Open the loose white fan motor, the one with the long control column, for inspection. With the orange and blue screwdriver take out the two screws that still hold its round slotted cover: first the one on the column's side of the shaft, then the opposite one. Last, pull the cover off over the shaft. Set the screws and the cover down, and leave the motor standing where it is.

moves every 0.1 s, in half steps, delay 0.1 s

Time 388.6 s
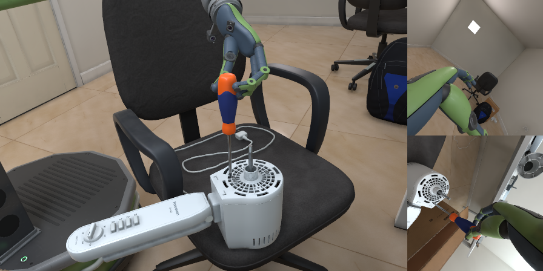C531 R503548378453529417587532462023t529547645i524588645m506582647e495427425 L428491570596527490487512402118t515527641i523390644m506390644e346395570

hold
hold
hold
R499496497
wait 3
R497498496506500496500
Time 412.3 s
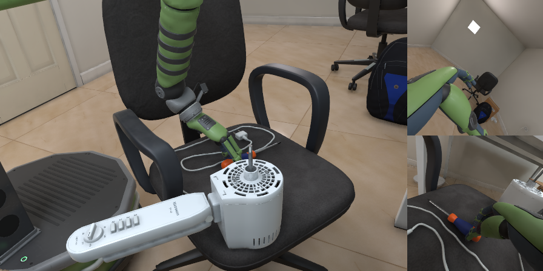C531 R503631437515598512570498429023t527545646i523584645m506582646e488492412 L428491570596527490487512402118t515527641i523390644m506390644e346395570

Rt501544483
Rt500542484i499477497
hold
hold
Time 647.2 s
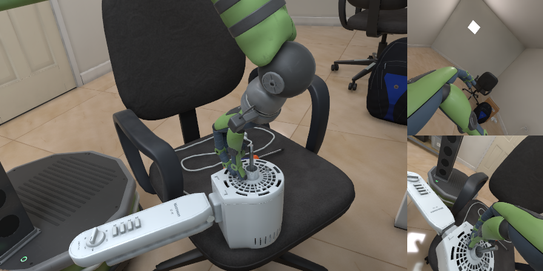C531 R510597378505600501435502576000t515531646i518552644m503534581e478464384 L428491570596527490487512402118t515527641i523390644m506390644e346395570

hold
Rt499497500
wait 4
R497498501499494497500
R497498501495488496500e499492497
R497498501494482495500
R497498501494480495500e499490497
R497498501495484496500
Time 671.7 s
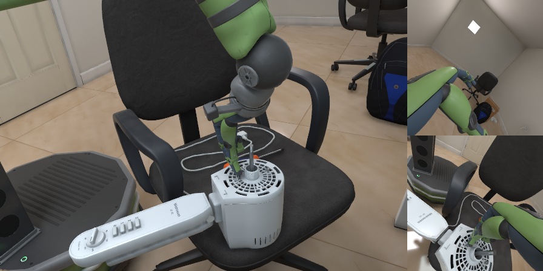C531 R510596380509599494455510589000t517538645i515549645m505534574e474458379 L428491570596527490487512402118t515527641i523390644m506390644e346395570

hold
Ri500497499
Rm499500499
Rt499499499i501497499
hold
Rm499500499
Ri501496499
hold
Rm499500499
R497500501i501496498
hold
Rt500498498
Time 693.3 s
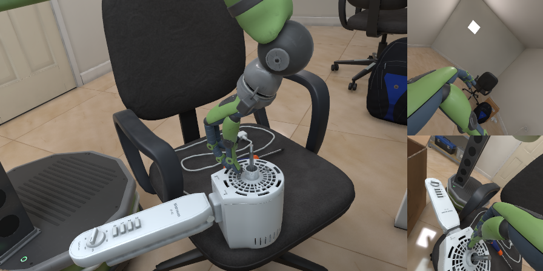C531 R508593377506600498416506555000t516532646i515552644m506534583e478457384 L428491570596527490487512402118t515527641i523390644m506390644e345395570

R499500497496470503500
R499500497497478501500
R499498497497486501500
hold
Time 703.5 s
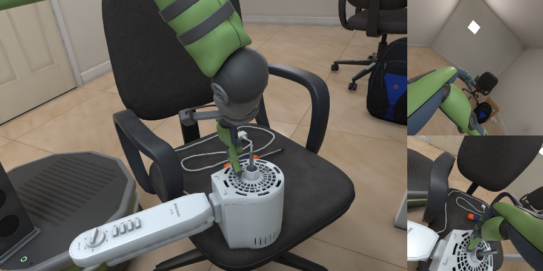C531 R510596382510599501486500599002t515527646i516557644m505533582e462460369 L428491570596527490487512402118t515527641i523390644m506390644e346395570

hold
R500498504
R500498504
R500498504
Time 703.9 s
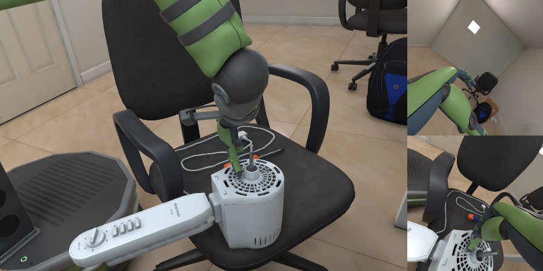C531 R510596382510599501486501599002t515527646i516557644m505533582e462461369 L428491570596527490487512402118t515527641i523390644m506390644e346395570

R499498506
hold
hold
R499498502
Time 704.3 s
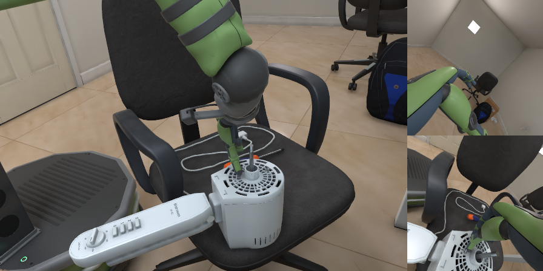C531 R510596383510599501486501599002t515527646i516557644m505533582e463460369 L428491570596527490487512402118t515527641i523390644m506390644e346395570

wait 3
R499500502
hold
R499500502
R499500502
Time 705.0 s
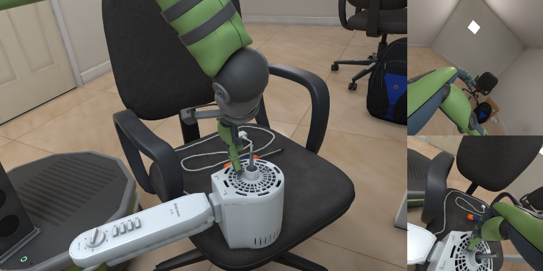C531 R510596383510599501486500599002t515527646i516557644m505533582e463461369 L427491570596527490487512402118t515527641i523390644m506390644e346395570

hold
R499500502
R499500502
hold
R499498502
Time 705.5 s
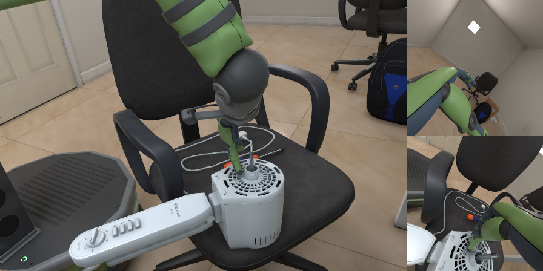C531 R510597384510599501486500599002t515527646i516557644m505533582e463461369 L428491570596527490487512402118t515527641i523390644m506390644e346395570

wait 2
R499496502
hold
R498492504
R498488504
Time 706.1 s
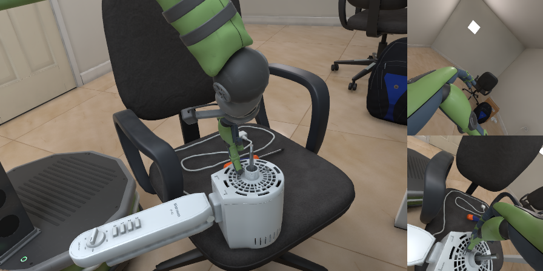C531 R510597384510599501486501599002t515527646i516557644m505533582e463461369 L428491570596527490487512402118t515527641i523390644m506390644e346395570

R497484501
R496482500
R496484500
hold
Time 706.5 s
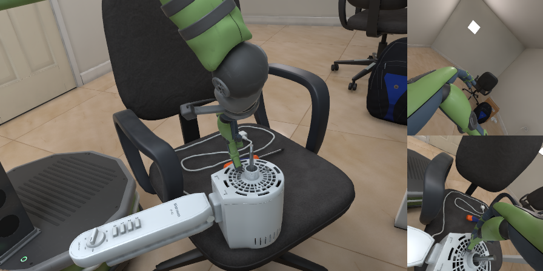C531 R510595384510599501486501599002t515527646i516557644m505533582e463459369 L428491570596527490487512402118t515527641i523390644m506390644e346395570

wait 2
R498498499
hold
R497498496500502500500t499494501i499504500
R496496494500508500500
R495494491501514498500i500503500
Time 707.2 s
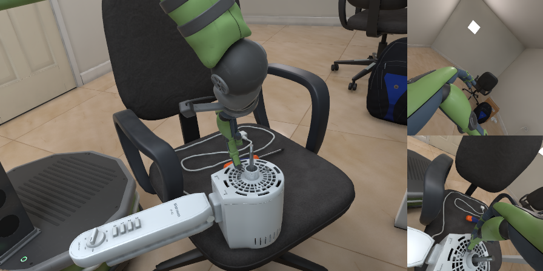C531 R510594384510599501486500599004t515526647i516557644m505533582e463458369 L428491570596527490487512402118t515527641i523390644m506390644e346395570

R495492487501520498500
R494492484501524498500t500499500
R495492482501526498500
R495492482501528498500
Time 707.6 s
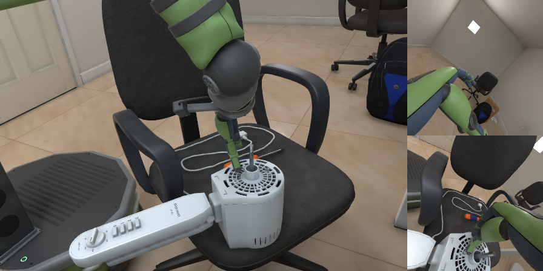C531 R509593382511599500495500600009t515522647i516560644m505533582e460457367 L427491570596527490487512402118t515527641i523390644m506390644e346395570

R499494484501528498500i499500500
R501496485501526498500
R501500485501524498500
R500500487500522500500
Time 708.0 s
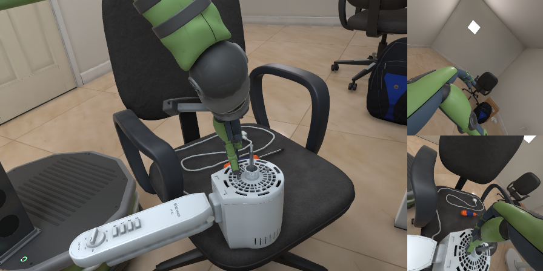C531 R509592380511599499510500599009t515522647i515560644m505533582e456456364 L427491570596527490487512402118t515527641i523390644m506390644e346395570

R502500487500520500500
R501500489500516500500m499500499
R502500492501514498500
R501500494499510497500
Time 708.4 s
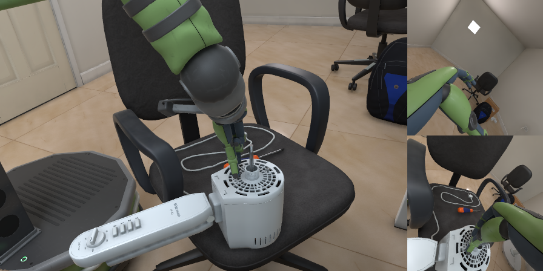C531 R510593378511599498521500598009t515522647i515560644m505533582e454456363 L427491570596527490487512402118t515527641i523390644m506390644e346395570

hold
hold
hold
hold
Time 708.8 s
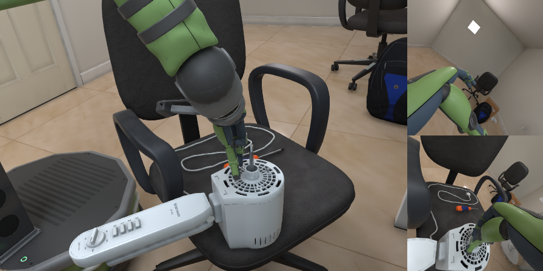C531 R510593377512599497526500597009t515522647i515560644m504533581e452456362 L427491570596527490487512402118t515527641i523390644m506390644e346395570

R497502501i501500500
R497508501
R498514504
R498516504
R498514504
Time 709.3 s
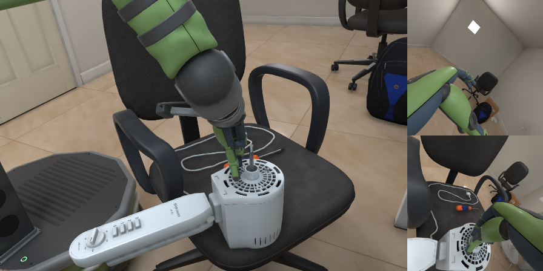C531 R510594377512599497526500597009t515522647i516560645m504533581e452458362 L427491570596527490487512402118t515527641i523390644m506390644e346395570

R499510502
R499506502
R499504502
Ri499500500
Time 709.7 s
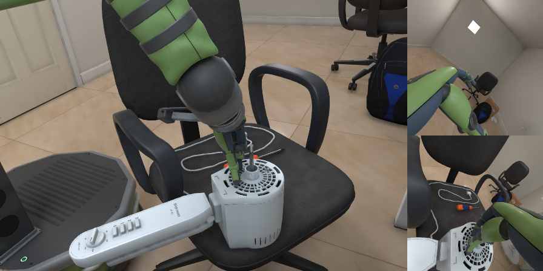C531 R510596377512599497526500597009t515522647i517560645m504533581e453460362 L427491570596527490487512402118t515527641i523390644m506390644e346395570

hold
hold
R499498502
R498498504
hold
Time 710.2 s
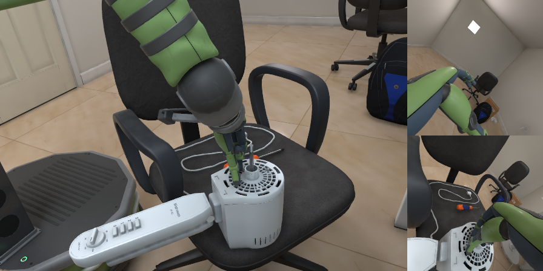C531 R510597377512599497526500597009t515522647i516561645m504533581e453460362 L427491570596527490487512402118t515527641i523390644m506390644e346395570

R500500504
R500500504
hold
R498498504
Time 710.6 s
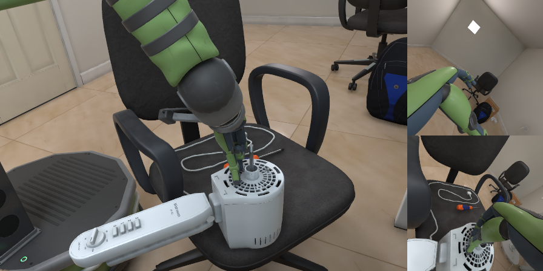C531 R510597378512599497526500597009t515522647i516561645m504533581e453460362 L427491570596527490487512402118t515527641i523390644m506390644e346395570

R498498504
hold
R501498503t500501499
hold
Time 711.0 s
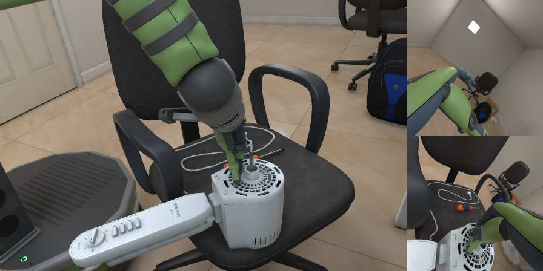C531 R510597378512599497526500597010t515522647i516561645m504533581e453460362 L427491570596527490487512402118t515527641i523390644m506390644e346395570

hold
Rt499502500
Rt499502500
hold
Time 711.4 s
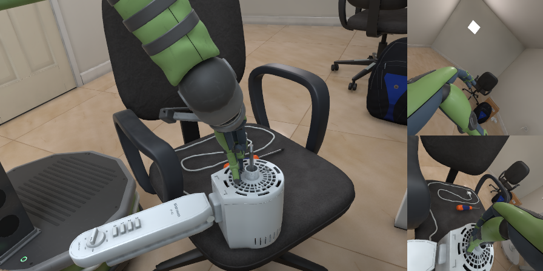C531 R510597379512599497526500597009t515522647i516561645m504533581e453460362 L427491569596527490487512402118t515527641i523390644m506390644e346395570

Rt500503500
R497498501
hold
R499496502
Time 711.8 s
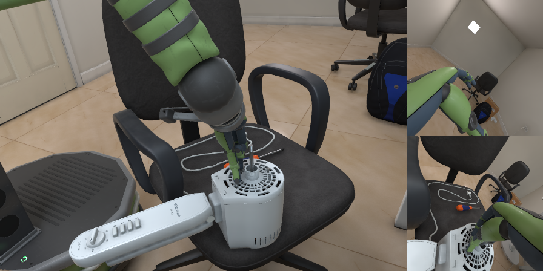C531 R510597379512599497526500597009t515523647i516561645m504533581e453460362 L427491569596527490487512402118t515527641i523390644m506390644e346395570

Rt499503500
R500494504
Rt499504500
Rt500504500m499501500
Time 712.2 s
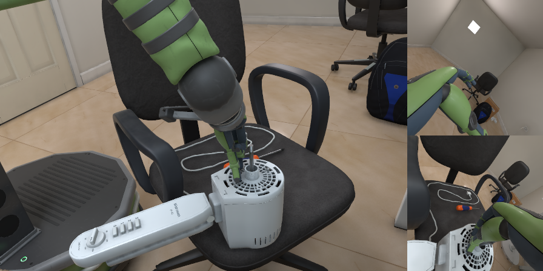C531 R510596379512599497526500597008t514524647i516561645m504533581e453460362 L427491570596527490487512402118t515527641i523390644m506390644e346395570

R499496502t500499500
R499496502t500497500
R499496502i500499500
R499496502
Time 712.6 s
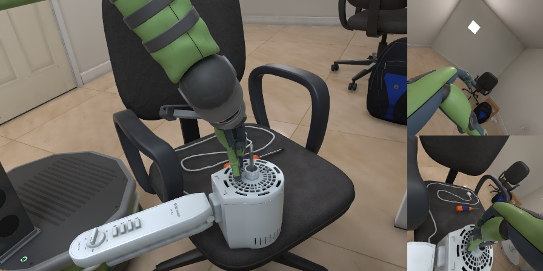C531 R510596380512599497526500597008t515524647i516561645m504534581e453459362 L427491570596527490487512402118t515527641i523390644m506390644e346395570

hold
Ri501500500
hold
Rm499500500
hold
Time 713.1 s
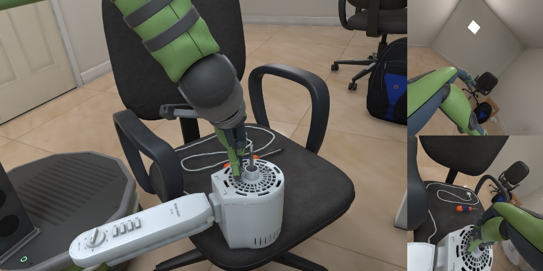C531 R511596380512599497526500597009t515523647i518561645m503534581e453459362 L428491570596527490487512402118t515527641i523390644m506390644e346395570

R498498499
hold
R497496496
R498494495
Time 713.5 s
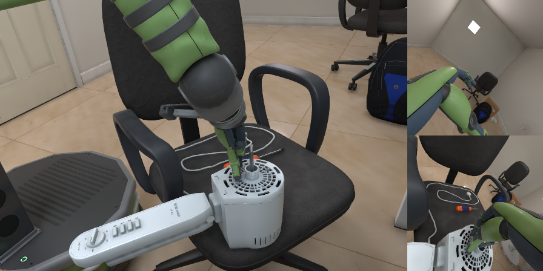C531 R510596380512599497526500597009t515523647i518561645m503534581e453459362 L427491570596527490487512402118t515527641i523390644m506390644e346395570

R497492492
R497488492t500501500
R496484494
R497482496
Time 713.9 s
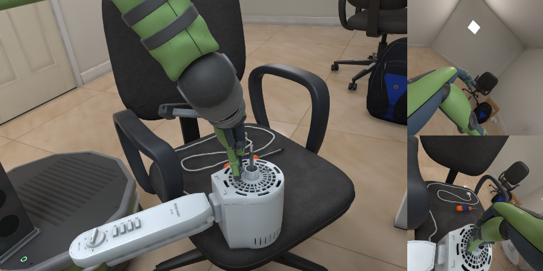C531 R510595378512599497526500597009t515523647i518561645m503534581e453458362 L427491570596527490487512402118t515527641i523390644m506390644e346395570

R497486496
R498490499
hold
Ri500499500
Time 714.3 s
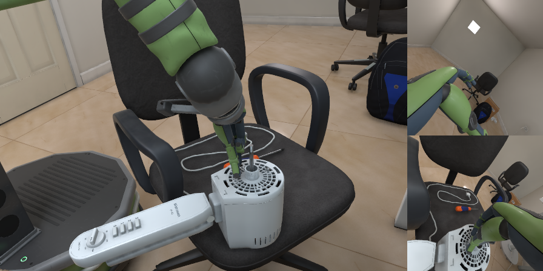C531 R510593378512599497526500597009t515523647i518561645m503534581e452457362 L427491570596527490487512402118t515527641i523390644m506390644e346395570

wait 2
R497500496
R496500494t501512500i501490495m500500499
R495502491t500502500i499499500m500500501
R495502491t500508500i500494498m499500500
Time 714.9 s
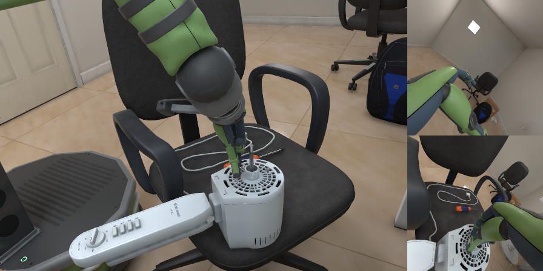C531 R510593378512599497526500597005t515526647i518558644m503534581e452457362 L427491570596527490487512402118t515527641i523390644m506390644e346395570

R495504493t501525497i501480491m500500497
Rt500499500i499500501m500500501
R497502496t500498500i499503502m500500497
Rt500490500i498508504m499500502
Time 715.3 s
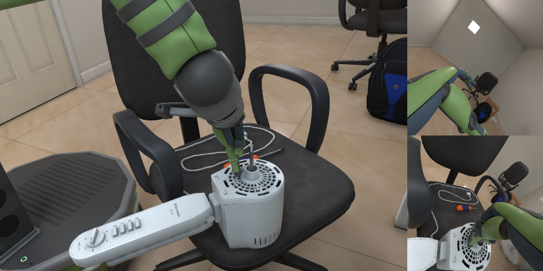C531 R510594376512599497526500597000t515537646i520549641m502534579e452457362 L427491570596527490487512402118t515527641i523390644m506390644e346395570

hold
hold
hold
R500496500504510502500
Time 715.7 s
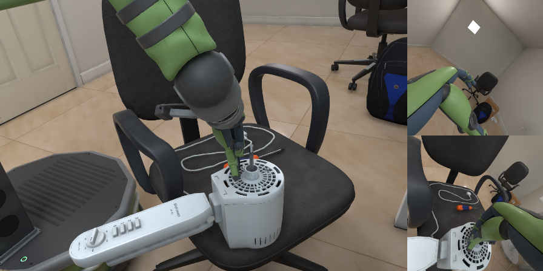C531 R510594376512599497526500597002t515528646i519557645m502533581e452458362 L427491570596527490487512402118t515527641i523390644m506390644e346395570

R501496498508518502500
R502496496510524503500
R502496496511526501500
R501496498509524500500
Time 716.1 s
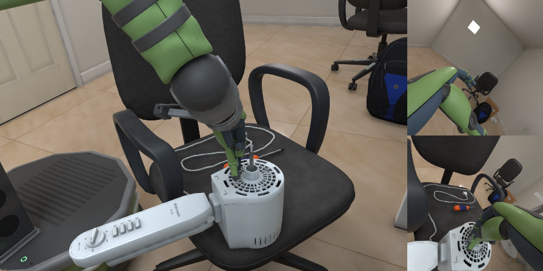C531 R510594376511599500534497594002t515528646i519557645m502533581e450458361 L427491569596527490487512402118t515527641i523390644m506390644e346395570

R499498497507520499500
R498500499
R500502500m499500501
Ri500500499
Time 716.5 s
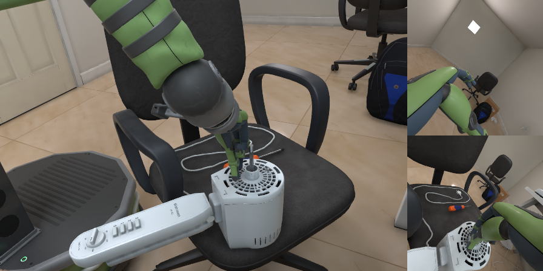C531 R510594376511599502543493590002t515528646i519557645m502533581e447460359 L427491569596527490487512402118t515527641i523390644m506390644e346395570

hold
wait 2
R497498501497500496500i500500501
R496498503493500492500e493490496
R496498505492500489500m499500500e495486497
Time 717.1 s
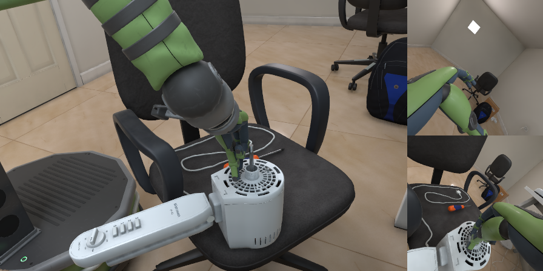C531 R510594376511599502544493590003t515528646i519558644m501533581e447460359 L427491569596527490487512402118t515527641i523390644m506390644e346395570

R496498505492500489500e500484500
R496500503i500499499
R497502501
hold
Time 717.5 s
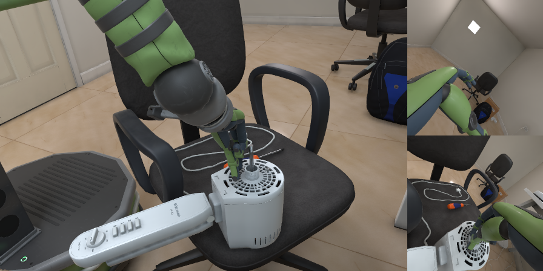C531 R510594376516599498544495590003t515528646i520558645m500533581e446458359 L427491570596527490487512402118t515527641i523390644m506390644e346395570

R497502501
hold
hold
hold
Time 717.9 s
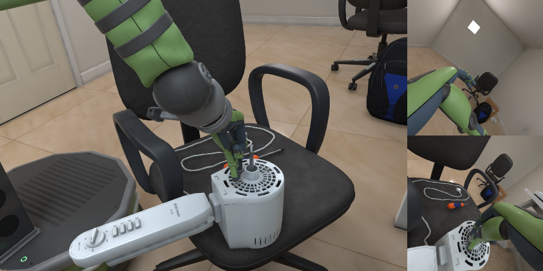C531 R510595376517599498544495590003t515527646i520558644m500533581e446459359 L427491569596527490487512402118t515527641i523390644m506390644e346395570

R498502499
R498504499
R498508499i501500500
R498508499m499501500
R497506501
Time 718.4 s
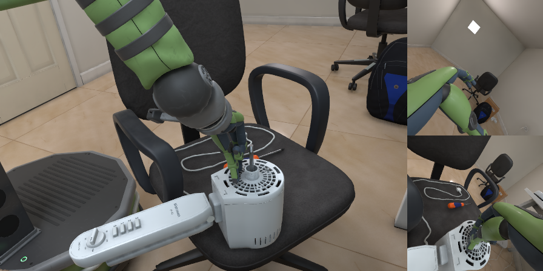C531 R510596376517599498544495590003t515527646i520558644m500533581e446459359 L427491569596527490487512402118t515527641i523390644m506390644e346395570

R497504501i499500500
R499502502i499500500
Rm500500501
R501500503
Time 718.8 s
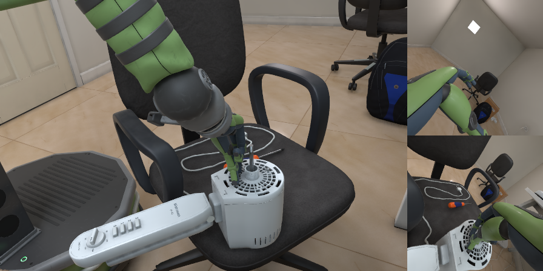C531 R510597376517599498544495590003t515527646i521558644m500533581e446460359 L427491570596527490487512402118t515527641i523390644m506390644e346395570

R500498504
hold
R500498504
hold
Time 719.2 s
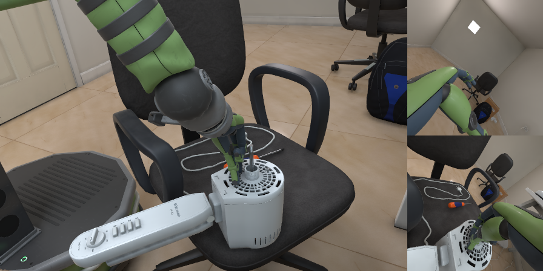C531 R510597377517599498544495590003t515527646i521558644m500533581e447461359 L427491569596527490487512402118t515527641i523390644m506390644e346395570

R499498502
hold
hold
hold
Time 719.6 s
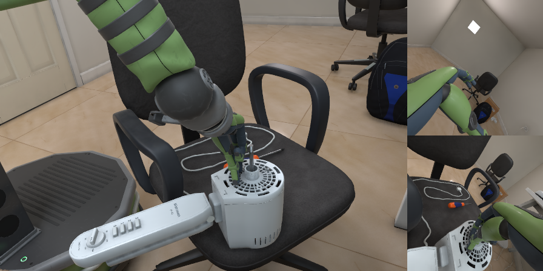C531 R510597377517599498544495590003t515527646i521558644m500533581e447461359 L427491569596527490487512402118t515527641i523390644m506390644e346395570

R499498502t499500500
hold
R498496504
Ri500499500m499500500
R499496502
hold
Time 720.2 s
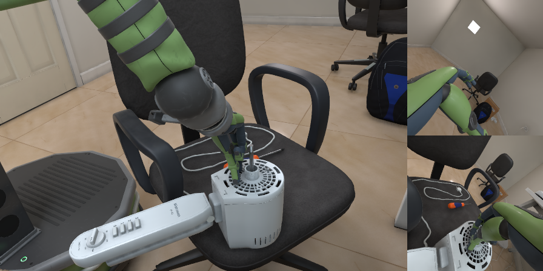C531 R510597377517599498544495590004t514527646i521558645m499533581e447460359 L427491569596527490487512402118t515527641i523390644m506390644e346395570

Rt500501500
R499498502
Rt501501500
hold
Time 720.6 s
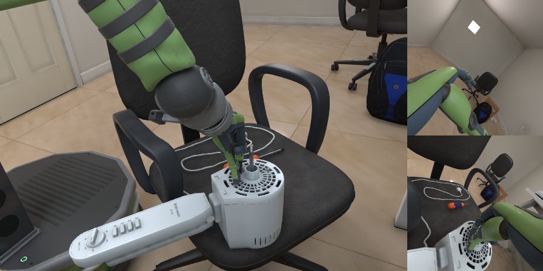C531 R510597377517599498544495590004t514526646i521558645m499533581e447460359 L427491569596527490487512402118t515527641i523390644m506390644e346395570

hold
R499496502
Rt500502500
R501494503
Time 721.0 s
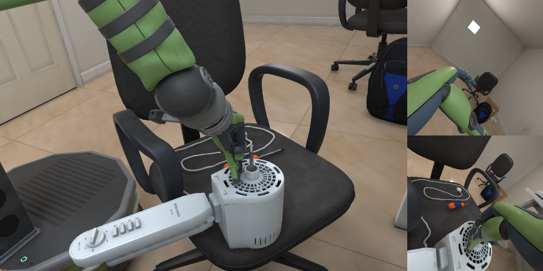C531 R510597377517599498544495590004t515526646i521558645m499533581e447460359 L427491569596527490487512402118t515527641i523390644m506390644e346395570

hold
R500494504
hold
R500496504t500502500i501500500
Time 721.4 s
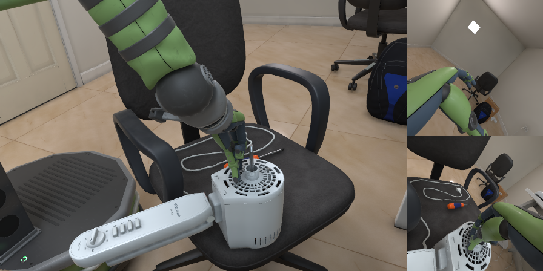C531 R510596378517599498544495590004t515526646i521558645m499533581e447460359 L427491569596527490487512402118t515527641i523390644m506390644e346395570

R500496504
Rt500503500
Ri499500500
Rt500501500
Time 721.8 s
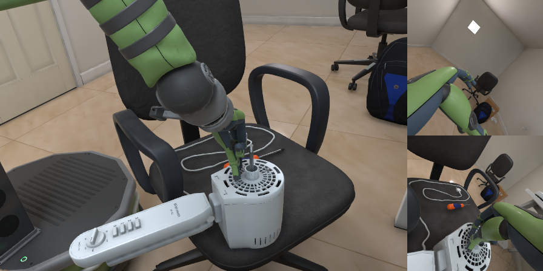C531 R511596379517599498544495590002t515528646i522558645m499533581e447459359 L427491570596527490487512402118t515527641i523390644m506390644e346395570

Rt500499500
hold
hold
Rt500499500
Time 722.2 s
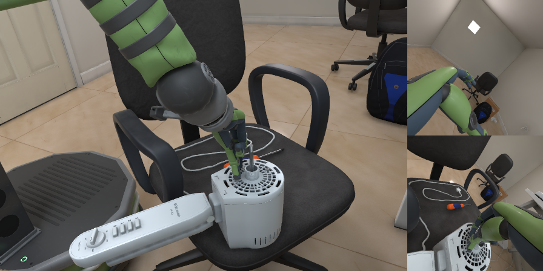C531 R511596379517599498544495590003t515528646i522558645m499533581e447459359 L427491570596527490487512402118t515527641i523390644m506390644e346395570

hold
hold
R498500499
hold
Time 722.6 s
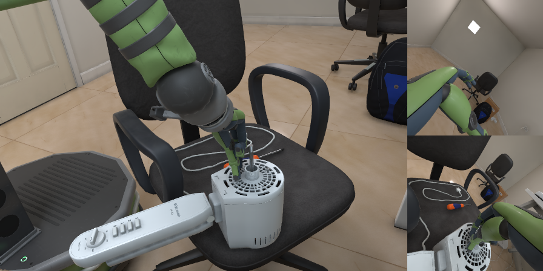C531 R511596379517599498544495590003t515527646i522558645m499533581e447459359 L427491570596527490487512402118t515527641i523390644m506390644e346395570

R499502497
hold
R498502499
R498502499
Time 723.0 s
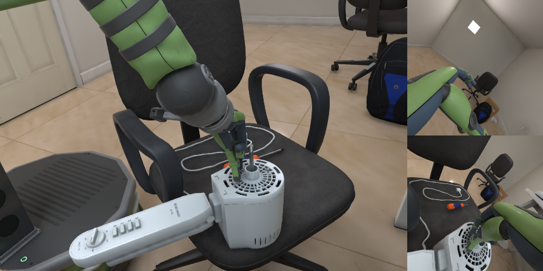C531 R511596378517599498544495590003t515527646i522558645m499533581e447460359 L427491569596527490487512402118t515527641i523390644m506390644e346395570

hold
hold
hold
Rt500501500i498502500m501501501
Rt500505500i498498500
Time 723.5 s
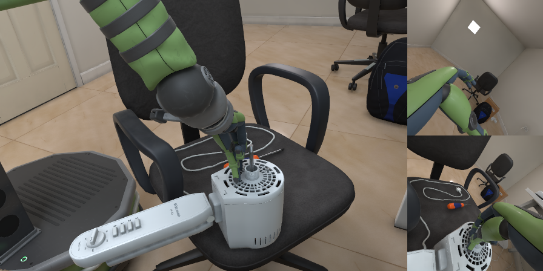C531 R511597378517599498544495590003t515527646i521558645m499533581e447460359 L427491569596527490487512402118t515527641i523390644m506390644e346395570

Ri499498500
hold
Rt500504499i500497499
hold
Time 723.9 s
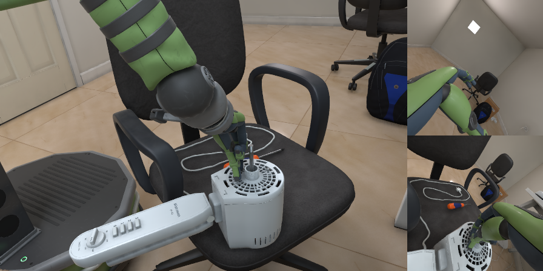C531 R511597378517599498544495590000t515531646i521559645m500533581e447460359 L427491569596527490487512402118t515527641i523390644m506390644e346395570

Rt499504499
Rt499505500
hold
Rt500503500
